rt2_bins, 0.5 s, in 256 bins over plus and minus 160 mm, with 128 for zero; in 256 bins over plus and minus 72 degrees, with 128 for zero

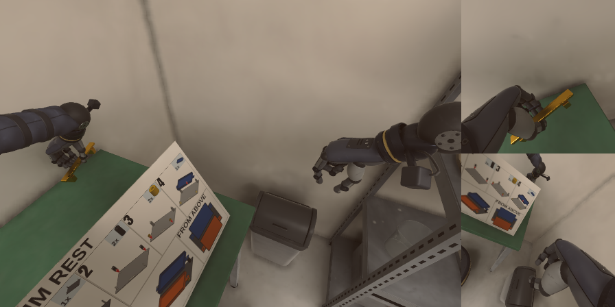R 430 -199 236, 0 0 -100, 57 82 0, 13, tips 15 27 124, 15 66 125, 6 43 74, -10 40 66, -21 39 60. L 596 542 97, 0 0 -100, -8 -100 0, 13, tips 16 -33 124, 21 -61 125, 4 -60 125, -12 -59 122, -27 -57 109. Base. Head 3 45. Camera 132 4 616, 71 4 -71, 5 -100 0

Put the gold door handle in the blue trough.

0 128 128 128 128 128 128 221 128 128 128 128 128 128 128 128 128 128 128 128 128 128 128 114 115 182 128 128 128 255 128 128 128 128 128 128 128 128 128 128 128 128 128 128 128 128 128 128 128 128
